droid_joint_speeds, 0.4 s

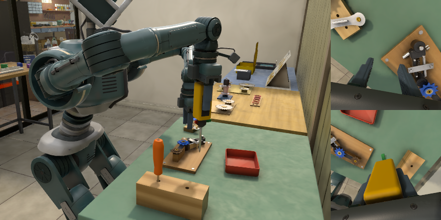R joints 114 30 -94 90 -69 97 21, 463 -111 273, 0 1 -100, 66 -76 -1, 42. L joints 107 55 -118 130 89 -74 106, 341 206 78, 0 1 -100, 55 -84 -1, 50. Torso joints 347. Base. Camera 629 -897 516, -32 89 -32, 94 34 2

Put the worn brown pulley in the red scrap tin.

[0.00, 0.00, 0.00, 0.01, 0.00, 0.00, 0.00, 0.71, -0.12, -0.82, 0.26, -0.28, 0.15, 0.02, -0.15, 0.54, 0.002, 0.000, 0.000, 0.000]
